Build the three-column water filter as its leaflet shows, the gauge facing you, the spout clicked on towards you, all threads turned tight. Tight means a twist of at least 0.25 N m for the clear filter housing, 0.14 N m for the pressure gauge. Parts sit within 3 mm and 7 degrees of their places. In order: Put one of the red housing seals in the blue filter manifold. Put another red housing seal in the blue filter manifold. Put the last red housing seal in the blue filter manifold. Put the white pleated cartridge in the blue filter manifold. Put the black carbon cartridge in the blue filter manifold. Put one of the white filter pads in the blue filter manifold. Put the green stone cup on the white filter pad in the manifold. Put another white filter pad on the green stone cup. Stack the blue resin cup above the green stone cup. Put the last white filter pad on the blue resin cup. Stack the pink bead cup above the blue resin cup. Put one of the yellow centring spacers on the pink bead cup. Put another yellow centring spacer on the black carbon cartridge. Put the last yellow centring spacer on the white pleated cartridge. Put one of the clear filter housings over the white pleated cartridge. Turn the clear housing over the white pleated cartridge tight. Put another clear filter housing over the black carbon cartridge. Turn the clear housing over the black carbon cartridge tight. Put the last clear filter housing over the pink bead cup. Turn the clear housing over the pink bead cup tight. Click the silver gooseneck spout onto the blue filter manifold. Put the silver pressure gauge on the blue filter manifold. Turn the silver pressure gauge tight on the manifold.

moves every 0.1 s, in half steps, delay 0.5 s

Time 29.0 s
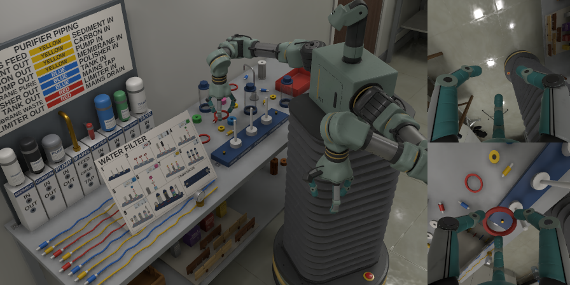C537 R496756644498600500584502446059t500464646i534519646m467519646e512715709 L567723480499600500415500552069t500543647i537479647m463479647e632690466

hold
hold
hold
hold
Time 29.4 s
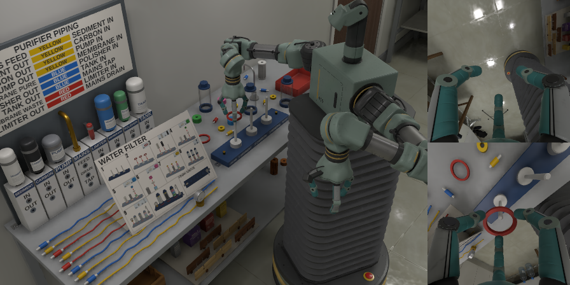C537 R506757639499600500589501454059t500465646i535519646m468519647e511717706 L567723480499600500415499552069t500543647i537479647m463479647e632690466

Rm506495498
hold
hold
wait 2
R500498502
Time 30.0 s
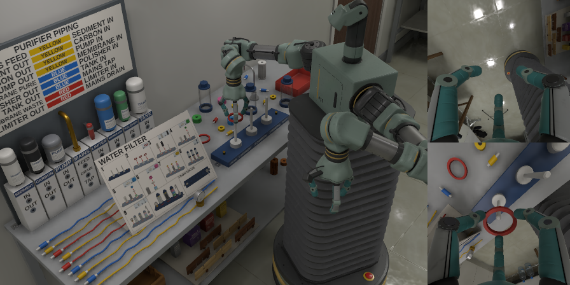C537 R506757639499600499589500454059t500465646i535519646m468519647e511717707 L567723480499600500415499552069t500543647i537479647m463479647e632690466

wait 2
R498512504
R498528506
R498550506
R500568504
R502584502
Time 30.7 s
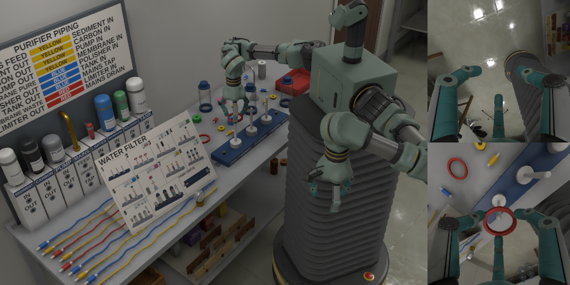C537 R506757639499600499589500454059t500465647i534519646m467519647e511717707 L567723480499600500415499552069t500543647i537479647m463479647e632690466

R502592502
R502584502
R502568502
R502546502
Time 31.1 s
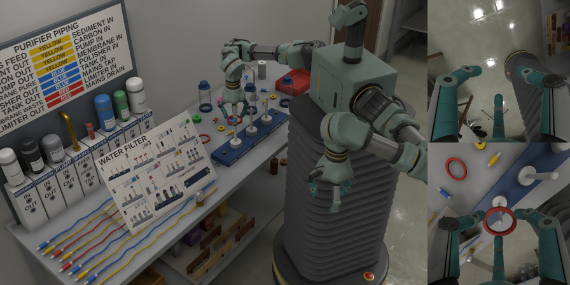C537 R505763639499600499589500454059t500465647i534519646m467519647e512722708 L567723480499600500415499552069t500543647i537479647m463479647e632690466

R502528502
R500512502
R502504502
hold
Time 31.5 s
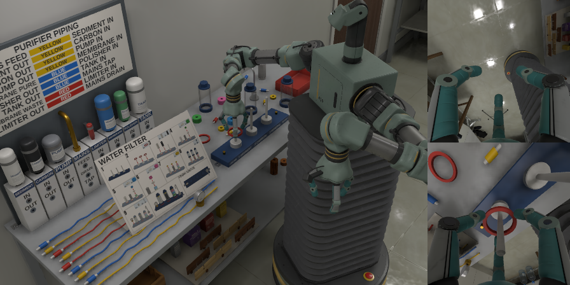C537 R505779639500600500589500453059t500465647i534519646m467519647e515730709 L567723480499600500415499552069t500543647i537479647m463479647e632690466

hold
hold
hold
hold
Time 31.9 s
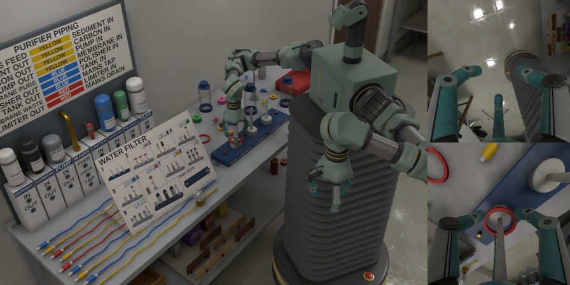C537 R505785639499600499589500454059t500465647i534519646m467519647e516732709 L567723480499600500415499552069t500543647i537479647m463479647e632690466

R502498500i492497498m507497498
R502498498
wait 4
R502498504
hold
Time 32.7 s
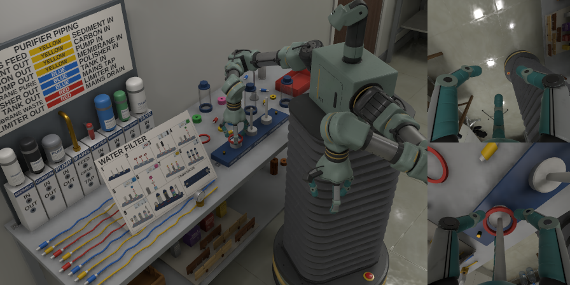C537 R506785639499600499589500454059t500465647i534519646m467519646e516732709 L567723480499600500415499552069t500543647i537479647m463479647e632690466

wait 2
Rt500504499i495496499m505497499
Rt500501500i498499500m502499500
Rt500499500i501500500m499500500
Rt500498500i502501500m498501500
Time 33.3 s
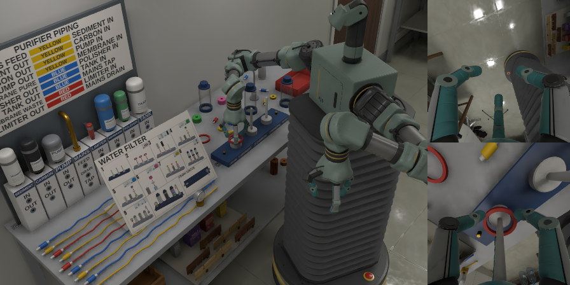C537 R506785639499600499589500454059t500465647i534519646m467519646e516732709 L567723480499600500415499552069t500543647i537479647m463479647e632690466

Rt500497500i503502500m497502500
Rt500496500i504502500m496502500
Rt500493500i504503500m496503500
Rt500494500i502502500m497502500
Ri501501500
Rt500498500
hold
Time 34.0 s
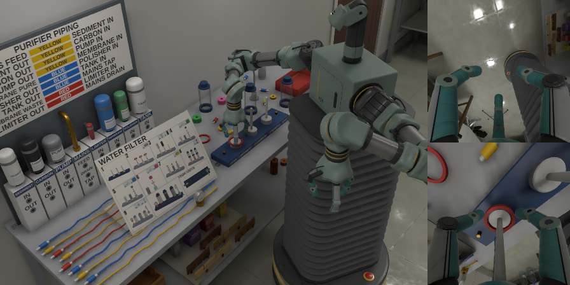C537 R506785639499600499589500454064t500462647i536521647m465520647e516732709 L567723480499600500415499552069t500543647i537479647m463479647e632690466

hold
R496480504t500498500i502501500m498501500
R487466511
R467460524500498500500t500498500
R446472537
R423488551
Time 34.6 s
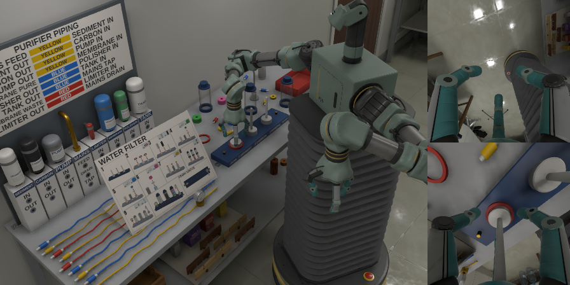C537 R506785639499600499589500454074t500455647i539523647m461522647e516732709 L567723480499600500415499552069t500543647i537479647m463479647e632690466

R406502562502498500500
R396510568
R396516568502498500500
R406522562
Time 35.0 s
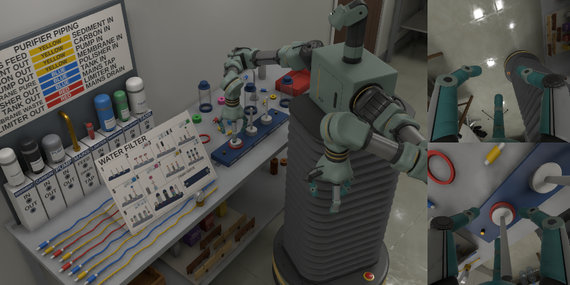C537 R502780642499600500589500454077t500454647i540523647m460523647e516728711 L567723480499600500415499552069t500543647i537479647m463479647e632690466

R421528553
R446532537
R471530522
R491520509
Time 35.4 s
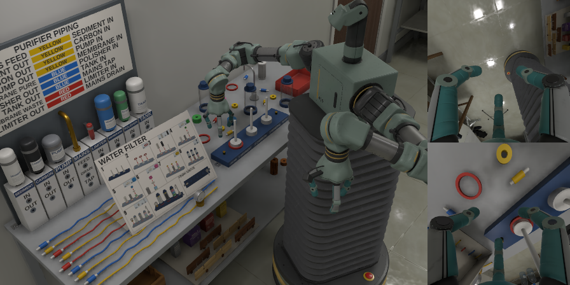C537 R484781652500600500589500455077t500453647i541523647m460523647e518725714 L567723480499600500415499552069t500543647i537479647m463479647e632690466

R498508502
hold
hold
hold
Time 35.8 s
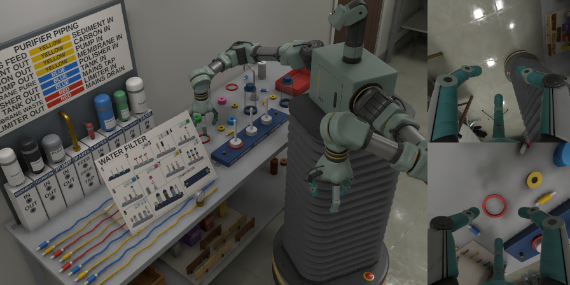C537 R471786661501600500589500455077t500453647i541523647m460523647e518726714 L567723480499600500415500552069t500543647i537479647m463479647e632690466

hold
hold
R502516502498498500500
R500536502
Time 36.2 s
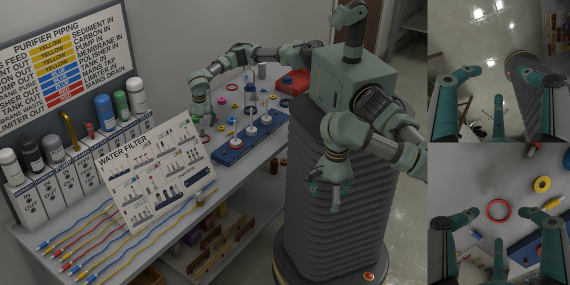C537 R470788662500600501589500455077t500453647i541523647m460523647e518726713 L567723480499600500415499552069t500543647i537479647m463479647e632690466

R500554502
R500556500
R502544500
R502528500
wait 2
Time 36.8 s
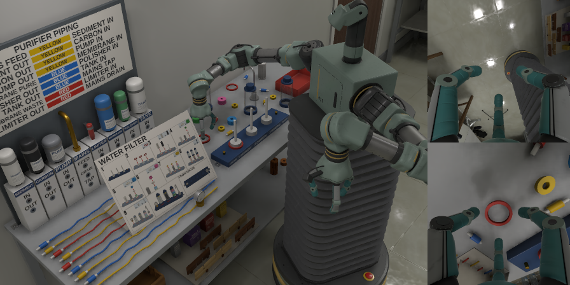C537 R470792662500600500590500456077t500453647i541523647m460523647e518728713 L567723480499600500415499552069t500543647i537479647m463479647e632690466

R502502502
hold
hold
Rt500508500i493496500m507496500
